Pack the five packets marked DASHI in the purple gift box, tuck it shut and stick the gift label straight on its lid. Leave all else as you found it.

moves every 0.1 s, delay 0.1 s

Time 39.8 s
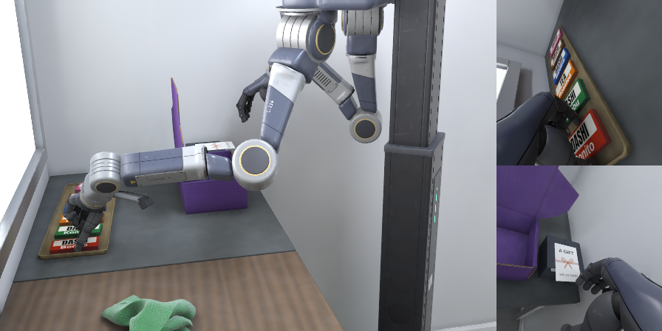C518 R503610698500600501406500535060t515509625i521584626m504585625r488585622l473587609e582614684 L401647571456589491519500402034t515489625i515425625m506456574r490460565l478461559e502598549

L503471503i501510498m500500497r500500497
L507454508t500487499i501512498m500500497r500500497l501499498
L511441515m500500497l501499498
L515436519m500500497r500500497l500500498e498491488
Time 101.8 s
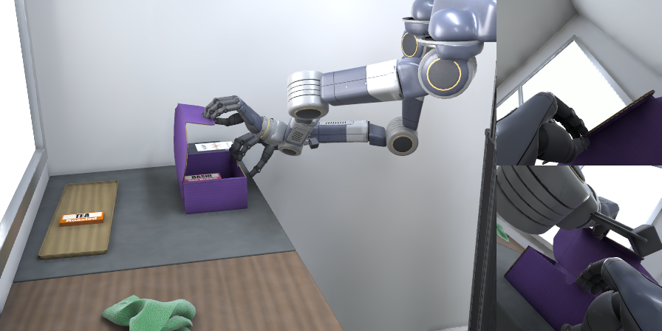C518 R495635664441563449453422458059t515509625i521584626m504582625r488585622l473587609e610625692 L472596645403516481516599503000t515460624i520446625m505446625r487447622l473446609e532571590

R500500499500500500500
Rm500495500
hold
R501500500 Lt502482493i500509497m499504499
Rm501497500
Rt500495500i500505500m501503500r500505500l500502500 L499497499501500494500t501491497i500505498m500502499r500501499
Rm501504500 L501488499503499487500t500501500i499500500m501500500r500501500
R501501499m500505500 L504478499504499479500t500502500i499499500m501499500r500499500l500498500
R502501499501500499500m500504500 L506468499505500473500t500502500i500497500m501497500r500497500l500497500
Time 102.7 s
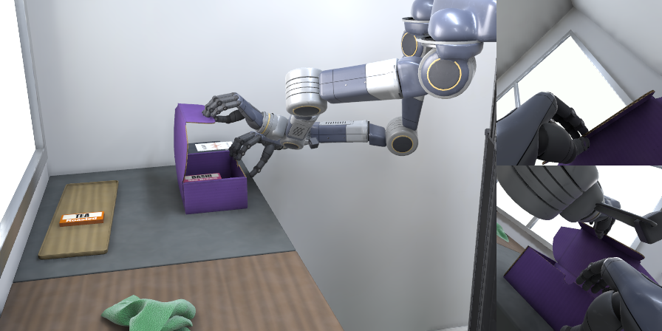C518 R495635665441563449452422458065t515506625i521588626m505585626r488588622l473589609e610625692 L472594645405525482524597505000t515461625i520446625m504445625r487446622l473446609e530568588

R503494502501501499500m499504500l500501500 L509466491505501473500t500503500i500496500m500496500r500495500l500495500e489466470
R504480506501502499500e503499504 L512473476504502478500t500508500i500492500m500492500r500491500l500493500e491472461
R501466514501506498500l500502500e502494510 L514483459503504485500t500515500i500485500m500486500r500484500l499488501e493481448
R493457526503512495500e498490519 L514492446502505491500t500522500i501478500m500482501r500481500l499482501e497486438
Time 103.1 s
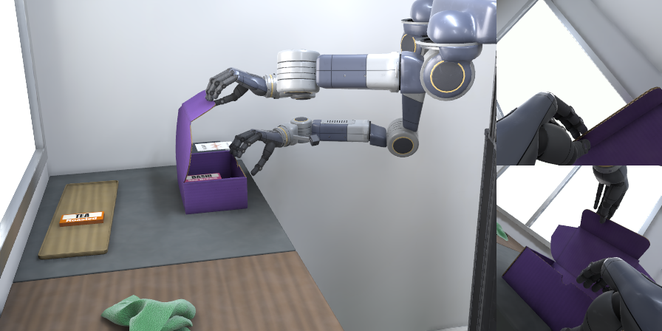C518 R495632666442564451451424459070t515504625i521589626m504590626r488590622l472590609e612626692 L476583641421559486559580510009t515465625i520441625m505441625r487441622l473441609e526555575

R485453533504515494500m500499500e491486530 L509499440501505493500t500526500i501475500m500479501r500477500l499473500e504490431
R481450535504517494500e492491520 L497501440501506493500i501481500m499482501l499480499e512491427
R475452535504516493500e476472541 L481504445500506492500m499487500r500487500l502489499e519492429
R466455532503513493500e467459552 L463506452500505491500l501496499e522494441
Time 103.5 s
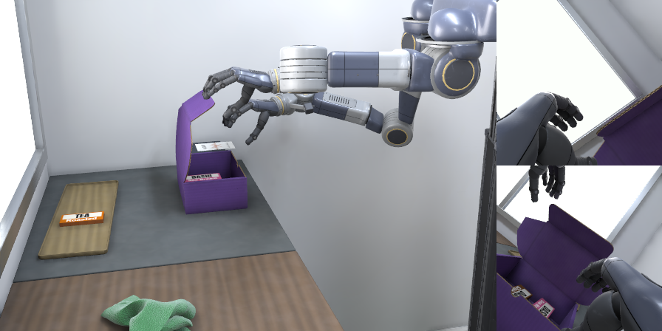C518 R490612681438572467437430467070t515504625i521589626m504589626r488590622l473590609e608621701 L479581617428569494569572506061t515492625i521414626m504418626r487417622l471414610e527549545

R458458531502512494500 L452508458500505491500m500497499e522494454
R452460527502511495500 L449508461500505492500l500498499e519496466
R447465521502509495500 L456514471500505493500e511501481
R442473511501506496500 L470524489499504494500
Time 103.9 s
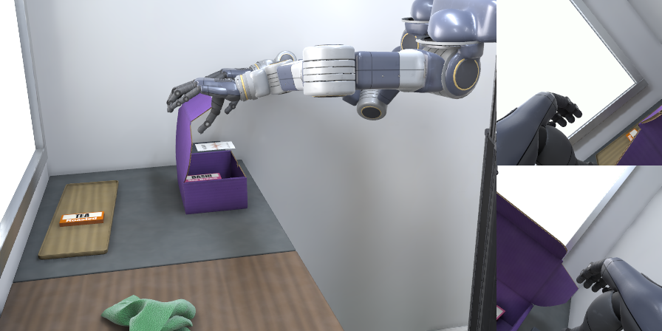C518 R472594695441579482425438476070t515504625i521589626m504589626r488590622l473590609e591602720 L460585598438578499578562500070t515496625i521411626m504411625r487410622l472410609e537547524

R440484502500504497500 L483527502498503496500
R441494495500502498500 L492523507498502497500
R447504491501499499500 L497515506498501499500
R459515489502496499500 L500507503
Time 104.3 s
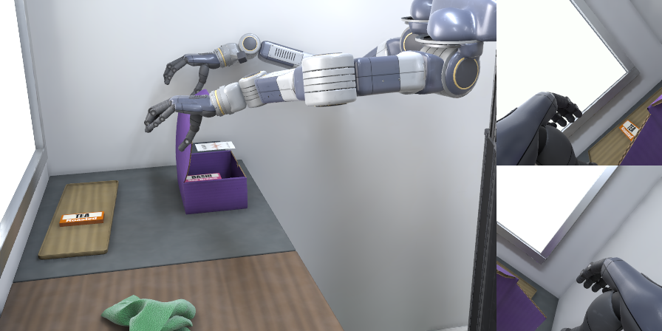C518 R445586697445582486420443480070t515504625i521589626m504589626r488590622l473590609e567584715 L451595596444583500583556495070t515496625i521411626m504411625r487410622l473412610e536551525

R474524488502494499500 L501501500500500500500
R490528489502492500500
R500524492501493501500 L502498500
R502513497
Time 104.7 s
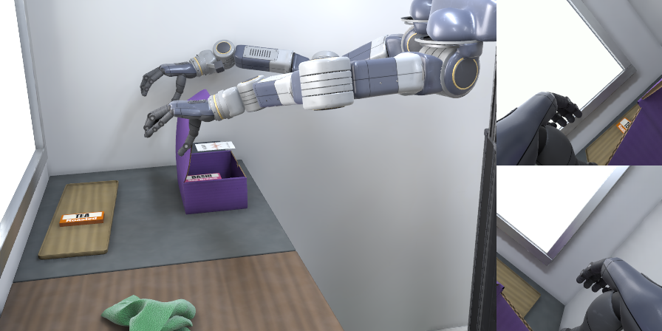C518 R432594692447583483422445471070t515504625i521589626m504589626r488590622l473590609e555578703 L450597597444583500583555494070t515496625i521411626m504411625r487410622l473412610e535552525

hold
hold
R503500499
hold
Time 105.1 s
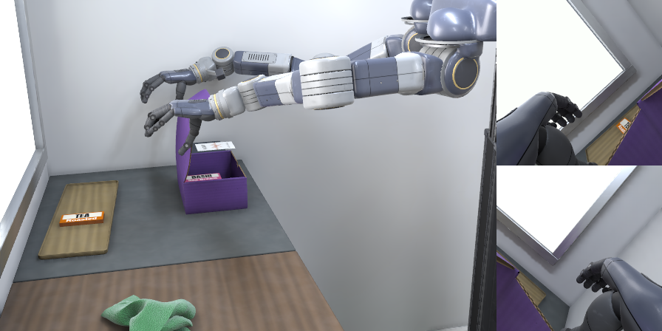C518 R432597692447583482423444469070t515504625i521589626m504589626r488590622l473590609e555579701 L451597597444583500583556494070t515496625i521411626m504411625r487410622l473412610e535552525

hold
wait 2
R503499500 L501499500
R503499501 L501499501
hold
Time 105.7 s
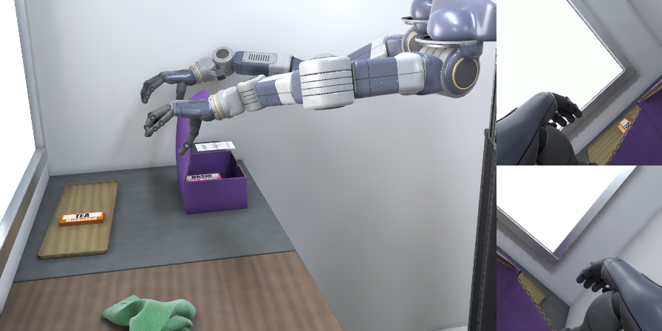C518 R432597692447583482423444469070t515504625i521589626m504589626r488590622l473590609e555579702 L451597597444583500583556494070t515496625i521411626m504411625r487410622l473412610e535552526

hold
hold
R506498500500500502500 L505500500500500502500e499500502
R510499500500500503500 L509500501499500503500
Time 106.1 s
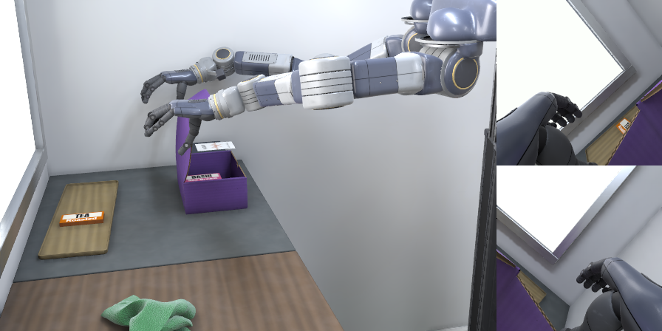C518 R432597692447583482423444469070t515504625i521589626m504589626r488590622l473590609e555579702 L451597597444583500583556494070t515496625i521411626m504411625r487410622l473412610e535552526

R512500500 L510499503
R512500498e508507508 L510500506500500501500
R512501496 L510501507
R512501495 L510502508
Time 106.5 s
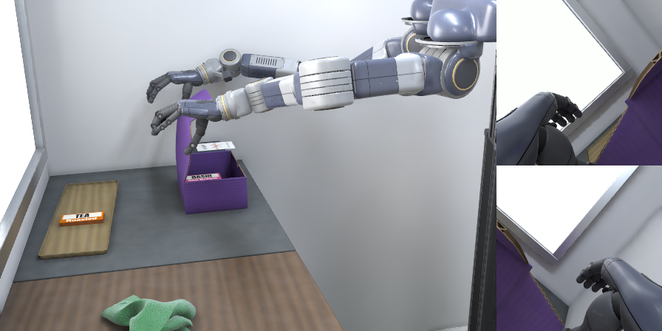C518 R437598692445581482424442470070t515504625i521589626m504589626r488590622l473590609e560584706 L455597599442581499581558494070t515496625i521411626m504411625r487410622l473412610e535553526

R512500496 L510501508
R514502496 L511501508
R516502495501498499500 L513503510500502498500t502500500
R518503493502496496500t503500500e503504502 L515504512500503495500t504500500e497496505
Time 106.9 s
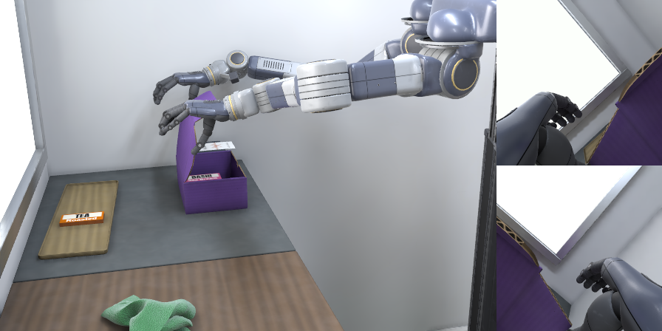C518 R442599691445582482425442469070t511504624i521589626m504589626r488590622l473590609e564589709 L459598602442581499581558493070t511496624i521411626m504411625r487410622l473412610e534554527

R519504489502494493500t506501500e503496507 L515504516500505492500t507500500e497492507
R519505484503492490500 L514505520500507490500t509499500e496494509
R518505480502489487500t512503501 L510505523502509488500t512497501e497495506
R514505477501487485500t513504502 L506505524504510486500t512496501e497493507
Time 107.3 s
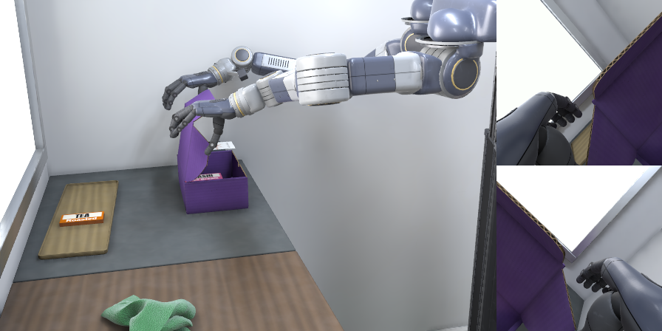C518 R450601687457588482422453458072t509502623i521589626m504589626r488590622l473590609e567588712 L465601609453588503587547485073t510498624i521411626m504411625r487410622l473412610e534551529

R510504477500485485500t505502501 L502504523506512486500t508496501
R508503478499484486500t498500500 L499502522507513488500
R507501478499486489500 L498501521506512490500
R507501480499488492500t497499500 L499501520504510493500
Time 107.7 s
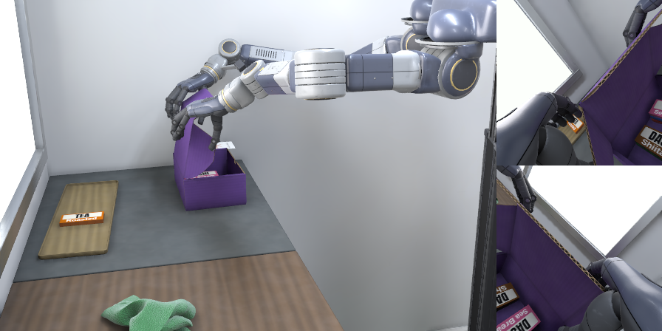C518 R455603676482595474425469441069t517505625i521589626m504589626r488590622l473590609e559579708 L466603620473595517591531472070t518495625i521411626m504411625r487410622l473412610e533549530

R510502486500492499500t498500500 L504502516501507499500t502498500e496499509
R514504492501496506500t498500500 L510504511498503505500
R520509498500499514500t499500500i501500500r500498500l500499500 L517508507496501513500t500498500
R523513501498500520500t501505500i501496500m500498500r500495500l500497500 L521512505495500520500
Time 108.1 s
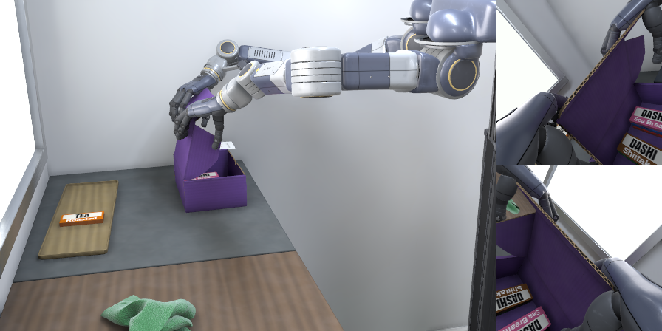C518 R459604671482594472432467434071t514504625i520591625m504589626r488590622l473590609e558580706 L468605626473595518587532463070t518496624i521411626m504411625r487410622l473412610e532549533

R523515503496500522500t502509500i501494500 L522514503496499523500t499498500
R521516503496500522500t502509500i500493500m500497499 L520515502497499523500t499498500e501537503
R517516505496501519500t500505500m500497500r500496500l499500499 L517515499498498520500t499498500
R513515507496503515500t499500500l499501499 L514513497499497516500
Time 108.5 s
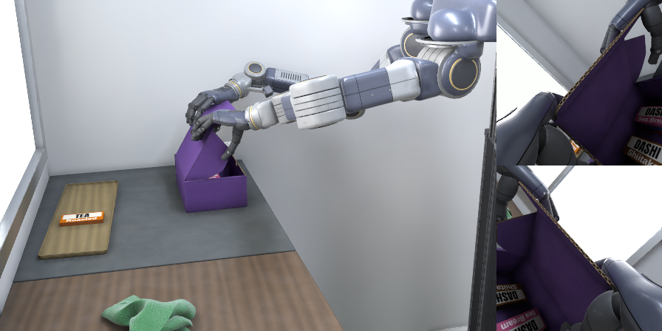C518 R467610673453582467447444437061t516512625i520590625m504586625r488585622l474583611e575601709 L476611627444582513573556461069t517495624i521411626m504411625r487410622l473412609e532563533

R507510506497503509500t499497500i501496500l499501498 L509508497500498509500t499500500
R503504504499501503500t500496500 Lt499501500
Ri500497501m500501500 Lt499502500
Rt501497500
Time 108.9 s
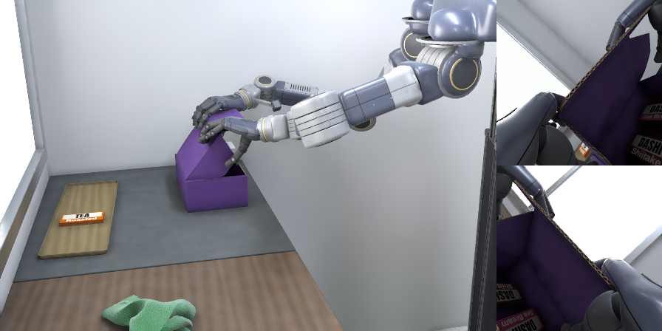C518 R469613674444575465452436440063t515510625i521590625m504585625r488582622l473583609e583609705 L478613626435575511567564463069t516494624i521411626m504411625r487410622l473412609e533571534

Lt499501500
Ri500497500
R501499500500500500500t500499500
hold
hold
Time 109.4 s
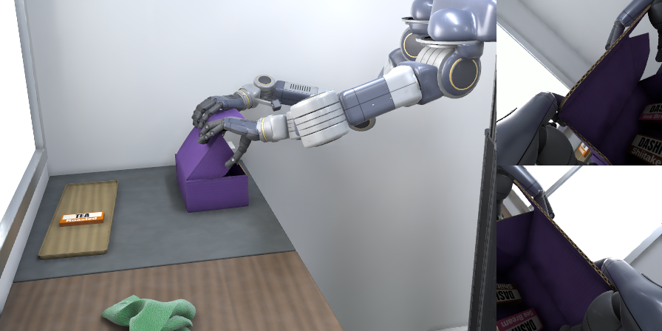C518 R469613674444575465452436440065t516507625i521590625m504586625r488582622l473584609e582609705 L478613626435575511567564463070t515496624i521411626m504411625r487410622l473412609e533571534

hold
R501499499
hold
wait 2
Ri500498500 L504498494502493500500t500502500i500498500m500498500r500498500l499495498
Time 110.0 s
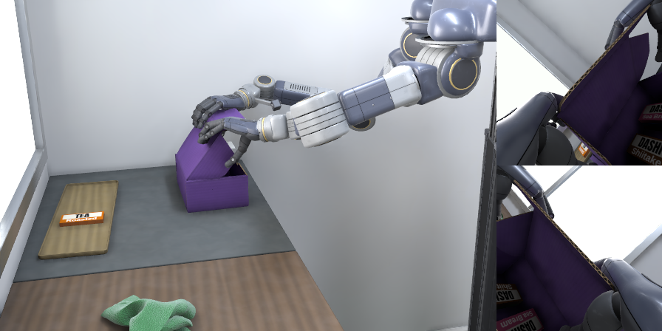C518 R469613674444575465452436440065t516507625i521590625m504586625r488582622l473584609e582609705 L478613626435575511567564463070t515496624i521411626m504411625r487410622l473412609e533571534

Ri500499500 L508497488505485499500
Rt500499500i500501500m500501500r500501500l500501500 L511497484507480498500e500517511
Rt500497500i500503500m500503500r500503500l500503500 L514497483507478499500e500518514
R500499501500500499500t500496500i500504500m500504500r500504500 L525502489507482502500e502523517
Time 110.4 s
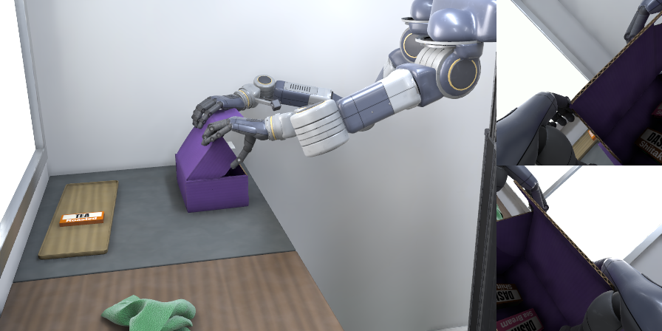C518 R469613674444575465452436440066t516507625i521591625m504586625r488582622l473584609e582609705 L481612620435576502575564484074t515497624i521409626m504409625r487408622l473411609e533576536

R498499503499500497500l500503500 L536509496506488505500e503524519
R494494504497498494500t500498500 L544517503504494507500e505526521
R489487504496498490500 L547524508502498509500e506527524
R486483506497501489500t500499500 L544532510501500509500e513534523
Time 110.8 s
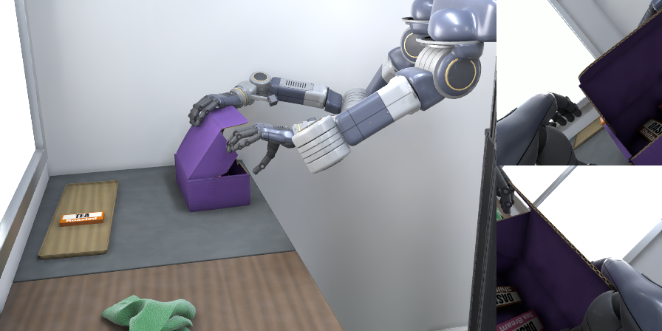C518 R467611675450578461448438441074t516503625i521594625m504590625r488586622l473588609e580606707 L497617619429571498571571501074t515497624i521409626m504409625r487408622l473411609e535586544

R485483507499506491500 L538536513500502508500e525543517
R485483508503511492500 L526532522500504506500e531544514
R485482510505515494500 L513524532500505505500e530537515
R486479513505516497500i500499500m500502500r500503500l500502500 L497513538500507502500e518523518
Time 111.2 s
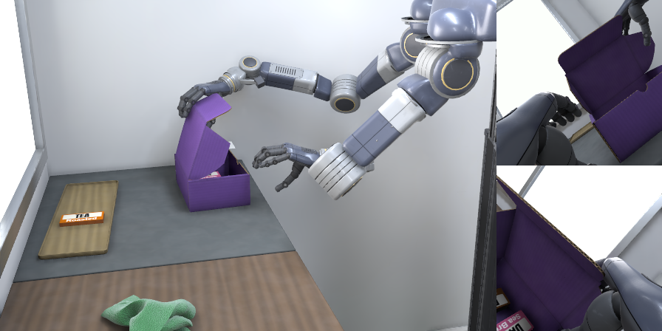C518 R460604679458585467433447448074t515502625i521594625m504590625r488586622l473588609e572596710 L510631628422563501562578499074t515497624i521409626m504409625r487408622l473411609e544603552

R487478516504515499500i500497500r500506500l500506499 L485505540500507500500e503506521
R488477519503514502500l500505499 L479501536500506500500e494495522
R488477519503513505500 L478500530501505500500e492492520
R484479515501510506500 L482500522501504500500
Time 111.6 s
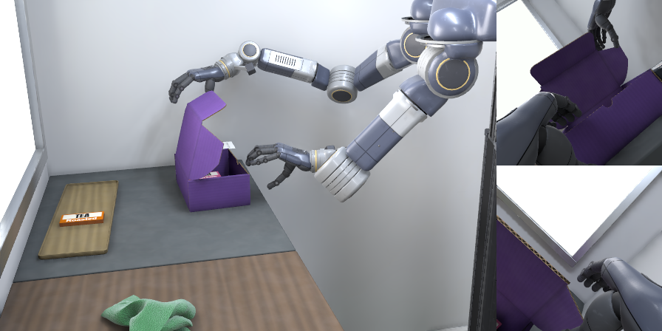C518 R454595688452586482423449461074t515502625i521592625m504591625r488591622l472593608e570590714 L504634644421561507561579494074t515497624i521409626m504409625r487408622l473411609e548609562

R479484509498507506500 L488500514
R476492504497504505500 L494498506
R477501500497502503500
R482508497498501502500 L500499499500501500500
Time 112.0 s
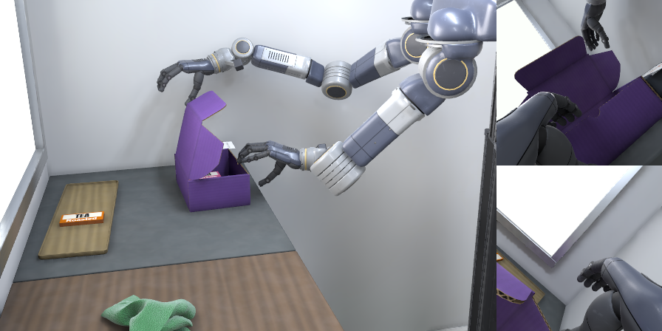C518 R443590692445582484424443470074t515502625i521592625m504591625r488592622l472594608e566586712 L500635650422562509561579492074t515497624i521409626m504409625r487408622l473411609e546607567

R489511496499500501500
R495507498
R500502499
R502499499
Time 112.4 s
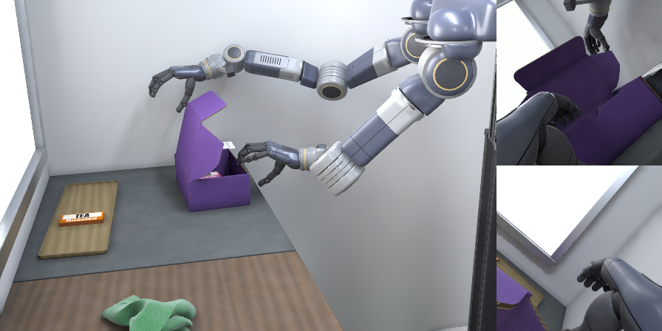C518 R438593691444581483424441471074t515502625i521591625m504591625r488592622l472594608e562586707 L499635650422562510561579492074t515497624i521409626m504409625r487408622l473411609e546607566

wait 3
R501499498
L500499498
R501498498
hold
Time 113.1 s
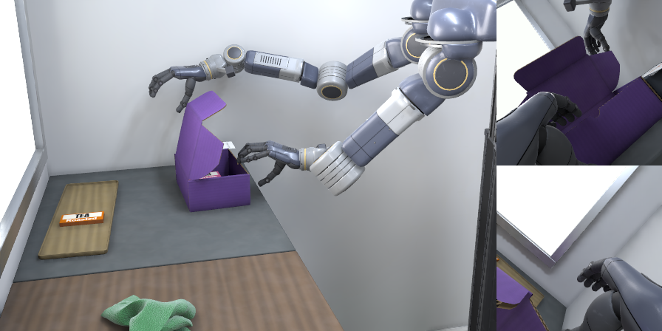C518 R439594691444581483424441471074t515502625i521591625m504591625r488592622l472594608e562586707 L499635650422562510561579492074t515497624i521409626m504409625r487408622l473411609e546607566

R501499498 L501500499
hold
R501501498500499499500 L502502502500499500500
R501504497500498498500 L503507506500497500500
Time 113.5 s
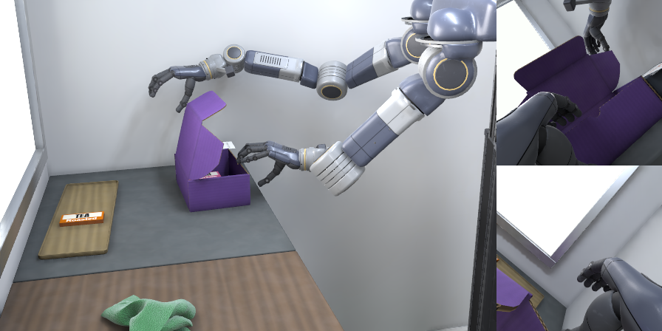C518 R438594691444581483424442471074t515502625i521591625m504591625r488592622l472594608e562586707 L499635650422562510561579492074t515497624i521409626m504409625r487408622l473411609e546607566

R501506497501497497500 L503510506500497500500
R503508499502499496500 L501508503
R507508499503500494500 L500505500
R511509498503499492500
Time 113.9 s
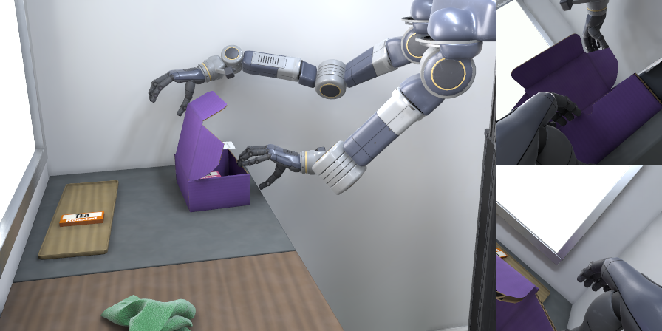C518 R439597690449584483422446468074t515502625i521591625m504591625r488592622l472594608e560584706 L500638652421561507561579494076t515497624i521407625m504407625r487408622l473411609e548608571

R514508497503498492500t499500500 Li500503500
R516508495501497491500 Li500504500m501504500
R516507492499496489500 L501502499500500499500m501505501
R515505489497496488500e496491501 Li500505501
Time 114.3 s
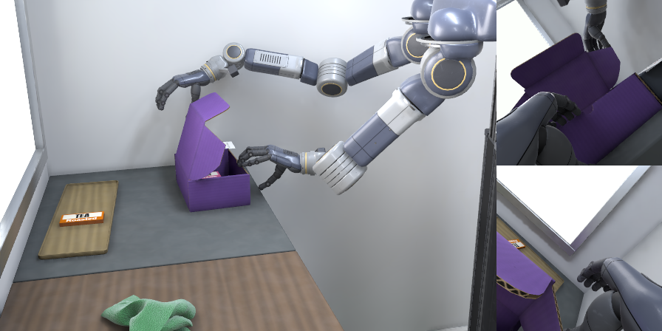C518 R446601689461591484417458464072t514504625i521591625m504591625r488592622l472594608e561584709 L500638652421561507560579494077t515498624i521406625m504406625r487408622l473411609e548608571

R514504485495496489500t502498499e496492500 Li500505501m500505501
R512502483493497491500e495495498 L500502499m500506500
R509500482492497492500t504497500 Li500506501
R506499481491498494500t506497500 Lm500506500
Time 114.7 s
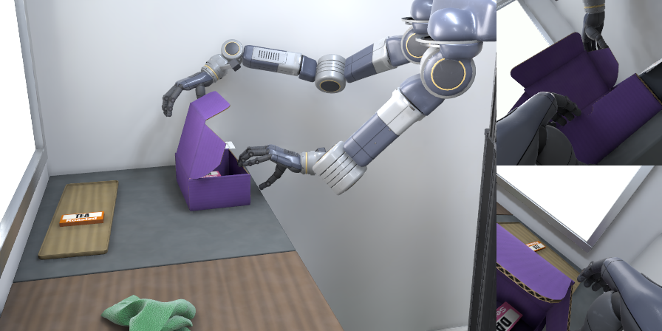C518 R451603683477594475413468462073t511503624i521591625m504591625r488592622l472594608e560581709 L500638652421561507560580494076t515498624i521407625m504407625r487408622l473410609e548608571

R504498484493499497500t507498501 L500503499
Li500506500m501506500
Rt506500500 Lm501507500
R501499499
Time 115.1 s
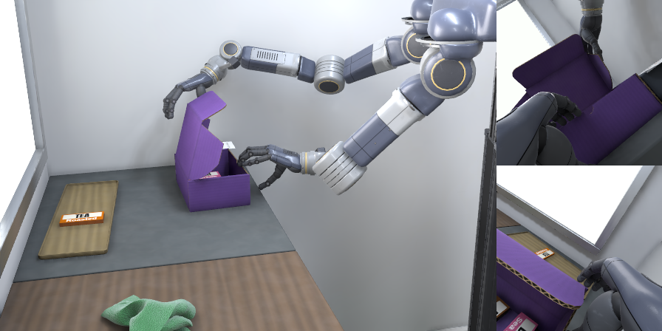C518 R453603678482593467413469462075t514501624i521591625m504591625r488592622l472594608e559581708 L500638652421560507560580495075t515498624i521408625m504407625r487408622l473410609e548608571

Rt505501500
Li500506501
R500499503502501502500t501505501i500497501m500499500r500498500l500498501 Lt500497500i500504500m500502500r500506500l499502500
R498499512507502505500t500509501i500495501m500498500 Lt500492501i500506501m500503500
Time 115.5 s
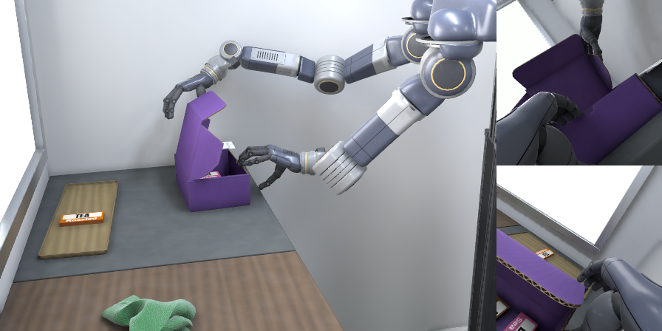C518 R453603679481593467413469462075t516501624i521591625m504591625r488592622l472594608e559581708 L500638652421560507560580495075t515498624i521408625m504407625r487408622l473410609e548608571

R496499517509503509500t500514501i500492501m500497500 L501503498t500492500m500502500
R495497515509503514500t500516500i500492500m500496500 L501503497t500494500m500503500r501501500
R496497508507503516500t500495499i500503499m500499500 L500503494500501499500i500506500l499497499
R499497499504501515500t500489499m500501500 L500503490500502499500t500506500i500503500m500505500r501500500l500494498
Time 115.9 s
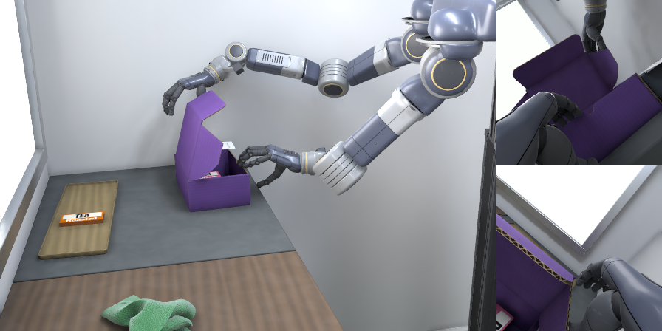C518 R450602686465591480417459461054t515516625i521583626m504588625r488590622l472592608e563584710 L500638652421560508560580494067t515489625i521408625m504407625r487410622l473416611e548608571

R500497495502499511500t500486499 L500503487
R501498495t500495500 L500503487500501498500i499503500m500506500r500501500
L500498490i499504500m500507500l499494498
Rt500501500 L502488493r499501500e495495493
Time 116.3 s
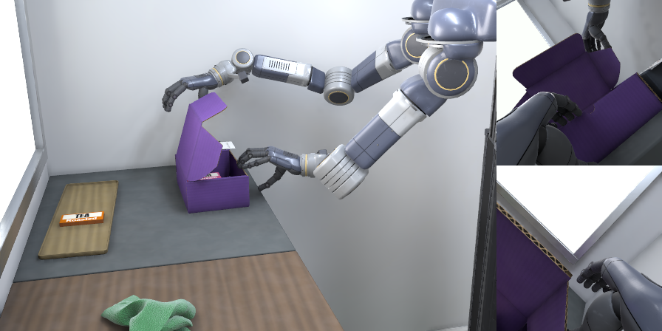C518 R449601685453587482423450460071t515503624i521589625m504589625r488590622l472592608e567590710 L500638648421561510560579492073t515495625i522408625m504407625r488409622l474413610e548608565

L504476486500499498500i499504501m500507500e493493487
Rt500501500 L506466472500497497500i499501500m500501500l499497499e495493473
L507462460499496495500i500499500m500498500e497492464
L506460454499496495500m500497500e498490462
